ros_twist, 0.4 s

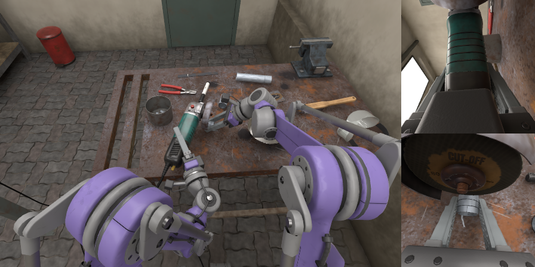R 548 -75 19, 23 66 -72, 94 -34 -2, 35. L 450 45 91, 94 33 7, 7 3 -100, 59. Camera 33 -5 665, 59 -4 -80, -7 -100 0

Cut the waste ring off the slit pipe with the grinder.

right_twist: {linear: {x: 0.000, y: 0.000, z: 0.000}, angular: {x: 0.00, y: 0.00, z: 0.00}}
right_gripper: {position: 0.000}
left_twist: {linear: {x: 0.000, y: 0.000, z: 0.000}, angular: {x: 0.00, y: 0.00, z: 0.00}}
left_gripper: {position: 0.050}
